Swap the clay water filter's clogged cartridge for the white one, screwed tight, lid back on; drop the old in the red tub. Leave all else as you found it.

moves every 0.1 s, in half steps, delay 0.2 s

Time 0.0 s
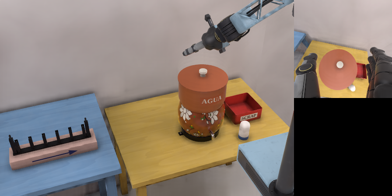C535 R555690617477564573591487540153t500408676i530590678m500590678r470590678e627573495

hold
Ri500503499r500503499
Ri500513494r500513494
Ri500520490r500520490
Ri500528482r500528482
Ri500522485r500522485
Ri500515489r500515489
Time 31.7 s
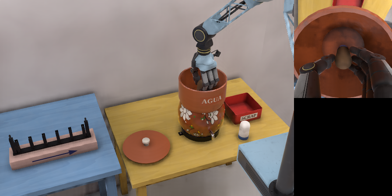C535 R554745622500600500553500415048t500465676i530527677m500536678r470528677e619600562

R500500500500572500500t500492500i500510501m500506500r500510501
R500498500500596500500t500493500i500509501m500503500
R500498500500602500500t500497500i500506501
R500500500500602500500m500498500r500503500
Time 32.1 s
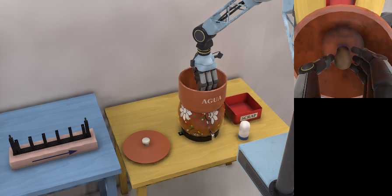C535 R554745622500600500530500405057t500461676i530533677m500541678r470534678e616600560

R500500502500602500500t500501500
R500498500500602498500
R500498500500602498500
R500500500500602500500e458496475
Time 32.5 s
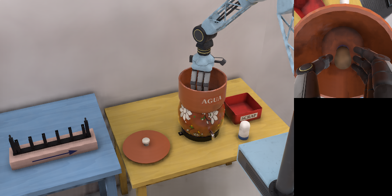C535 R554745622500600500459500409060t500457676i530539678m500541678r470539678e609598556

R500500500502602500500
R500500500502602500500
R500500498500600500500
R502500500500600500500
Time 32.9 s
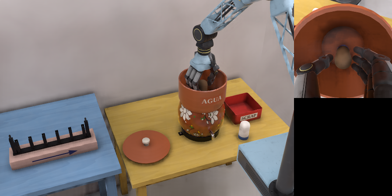C535 R554745622500600500408500461059t500458676i530539678m500540678r470540678e601597551

R500498500500602498500
R498498500500602498500
R500500500500602500500
R502500500500602500500
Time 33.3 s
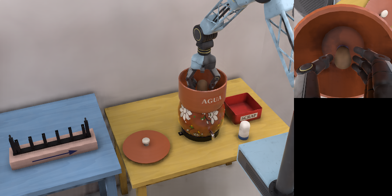C535 R554745622500600500405500532059t500458676i530539678m500540678r470540678e594597547

R502500498500602500500
R498500500500600500500e456506477
R500500500500600500500
R500500500500602498500
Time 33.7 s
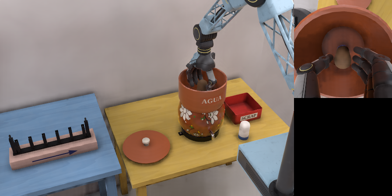C535 R554745622500600500451500587059t500458676i530539678m500540678r470540678e587598543

R500500500500602498500
R498500500502600500500
R500500500502600500500
R502498498500600500500
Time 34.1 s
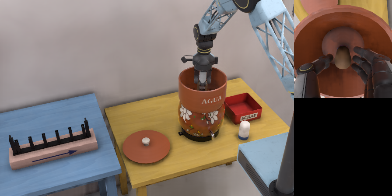C535 R554745622500600500531500595059t500458676i530539678m500540678r470540678e576600537

R500500500500572500500
R500500500500534498500
hold
hold
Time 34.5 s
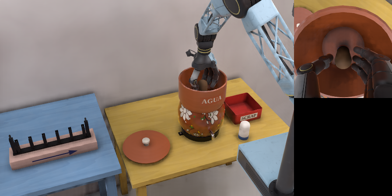C535 R554745622500600500579500561059t500458676i530539678m500540678r470540678e571602534

R500500500i500499500m500499500r500499500
R500500500500498500500t500504500i500496500m500496500r500496500
Rt500508500i500495500m500492500r500492500
R500500500500498500500t500510500i500495500m500495500r500495500
Rt500505500i500495500m500495500r500495500
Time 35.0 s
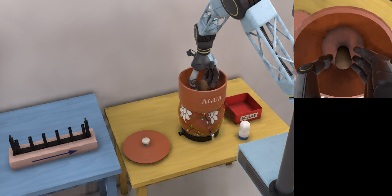C535 R554745622500600500579500561056t500459676i530537678m500538678r470538678e571602534

R500500500500490500500t500505500i500495500m500499500r500495500
R500500500500456500500t500507498i500497499m500495499r500496499
R502500500500422502500t500515496i500494498m500490498r500493498e531490514
R502500502500402502500t500518494i500493498m500488497r500493498
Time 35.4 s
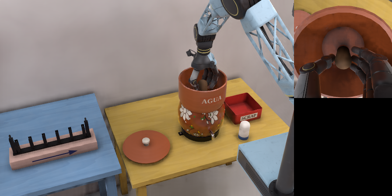C535 R554745622500600500577500563047t500465676i530532678m500535679r470532678e571602534

R502500502500398500500t500515496i500495499m500490498r500495499
R502498502500398500500i500496500m500488498r500496500
R502498504500398500500t500512497i500499500m500489498r500499500
R502500504500398500500t500510497i500501500m500490498r500501500
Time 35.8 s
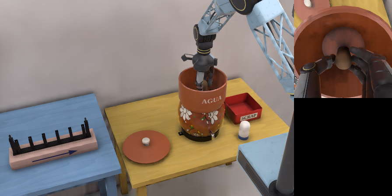C535 R554745621500600500525500597044t500467675i530526676m500535678r470525676e578600538

R500500504498398500500t500509498i500502500m500492498r500502500
R500500504498396502500t500508499i500503501m500492499r500503501
R500500504498396502500
R500500504500398500500t500509498e533496520
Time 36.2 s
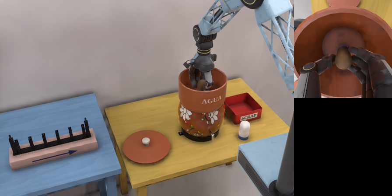C535 R554745621501600500446500584045t500467676i530526676m500534678r470525676e588597543

R500500504500398500500
R498500502500398500500t500508498i500501500
R498500502498398502500t500507498m500493499r500501500
R498500502498398500500
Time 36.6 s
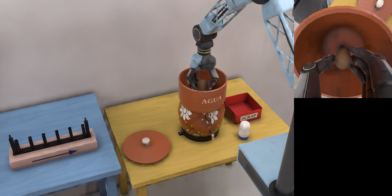C535 R554745621500600500404500526045t500466676i530527677m500534679r470527677e596597547

R498502502500398500500i500501500
R498502502500398502500e531502518
R498500502500396502500t500508498
R498502502500396500500t500509498i500499500m500493498r500499500
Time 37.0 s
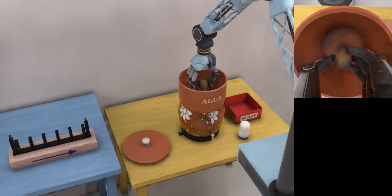C535 R555745622500600500411500455045t500466676i530528677m500534679r470527677e603597552

R498502500500398500500
R498502500498398500500m500492498
R498502500498398500500
R498502498500398500500
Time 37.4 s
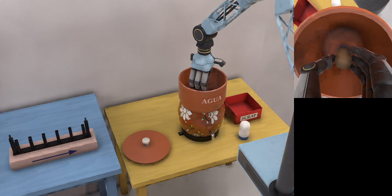C535 R554745622500600500456500410045t500466676i530528677m500534678r470527677e608597555

R498502498500398500500
R498502498498402500500
R500502498498434500500t500507499i500501500r500501500
hold
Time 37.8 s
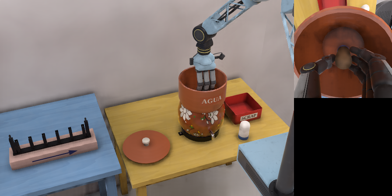C535 R554744622500600501527501404045t500467676i530528677m500535678r470527677e616599560

hold
Rt500507498m500492499
Rt500505499m500494499
Rt500502500m500498500
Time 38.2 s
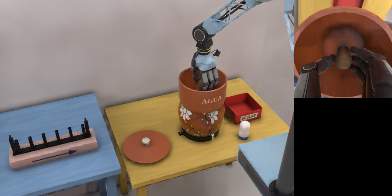C535 R554744622500600500554500416046t500466676i530528677m500535679r470527677e619600562

Rt500499500m500501500
Ri500501500r500501500
R500502498500502500500t500499500m500501500
R500502498500504500500t500499500i500502500m500501500r500502500
R500500498500508500500t500498500i500503500m500503500r500503500
R500500500500538500500t500494499i500508500m500506499r500509500e481494489
R500500500500574500500t500492499i500509500r500510500
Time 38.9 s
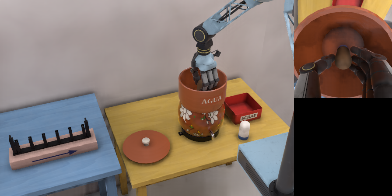C535 R554745622500600500551500414050t500464676i530530677m500537679r470529677e619600562

R500498500500596500500t500494500m500503500
R500498500500602500500t500498500m500499500
R500500500500604500500
R500500500500604500500i500501501
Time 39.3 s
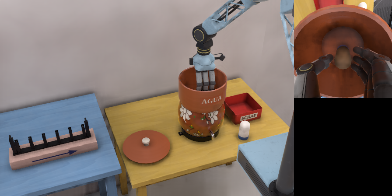C535 R554745622500600500502500400061t500458676i530538678m500541678r470538678e614599559

R500498500500604498500
R500498500500604498500e456494473
R500500500502604500500
R500500500502602500500
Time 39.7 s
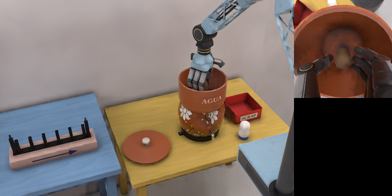C535 R554745622500600500426500432059t500458676i530540678m500540678r470539678e605597553

R502500500500602500500
R500500500500604500500
R498500500500604498500
R500498500500604498500
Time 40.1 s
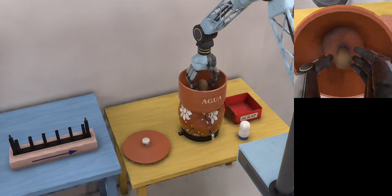C535 R554745622499600500400499491059t500458676i530540678m500540678r470539678e599597550

R500500500500604500500
R500500498500604500500e460504477
R500500498500604500500
R500500500500602500500
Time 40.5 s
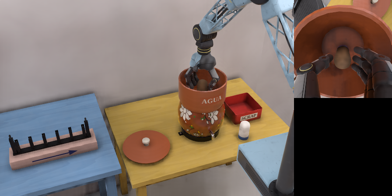C535 R554745622500600500427500568059t500458676i530540678m500540678r470539678e590597544

R502500500500602498500
R500498500500604498500
R498498500502604500500
R500500500502604500500e456510475
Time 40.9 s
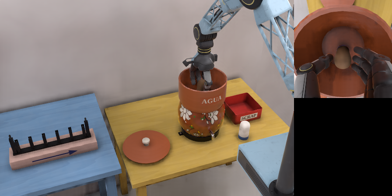C535 R554745622500600499483501599059t500458676i530540678m500540678r470539678e584598541

R502500500500604500500
R498500500500598500500
R498500500500566500500
hold
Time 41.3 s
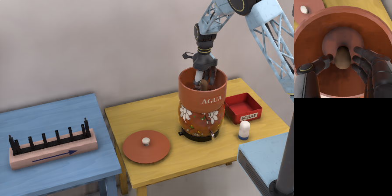C535 R554745622500600500555501583059t500458676i530540678m500540678r470539678e575600536

R502500500500504498500
R500500500
hold
hold
